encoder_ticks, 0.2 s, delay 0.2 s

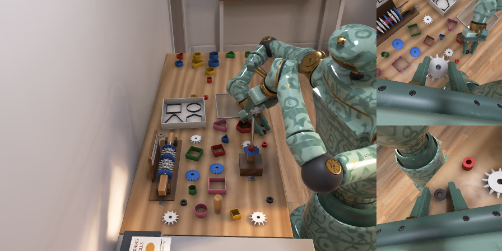R joints 65 81 -69 128 -86 85 -114, 317 -239 16, -38 59 -71, 84 55 1, 37. L joints 115 17 -63 110 125 -100 -124, 448 -60 283, 17 -53 -83, -95 -32 1, 37. Torso joints 177. Base. Camera 818 816 937, -13 -78 -61, -97 22 -6
2791,2974,1262,3499,1072,3016,751,37,3353,2247,1329,3298,3474,907,635,37,177,0,0,2048

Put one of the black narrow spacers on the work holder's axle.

2789,2972,1260,3497,1070,3013,751,0,3321,2246,1317,3317,3433,920,636,32,177,0,0,2048
